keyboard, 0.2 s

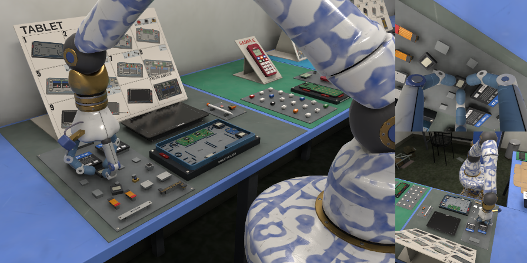R -202 412 635, 0 100 -1, -67 1 74, 23, tips 0 -20 132, 18 9 132, -17 9 132. Base. Camera 419, 0 45 89, 100 1 0

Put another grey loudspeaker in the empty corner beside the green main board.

> x15 index -1 0 1 middle 1 0 0
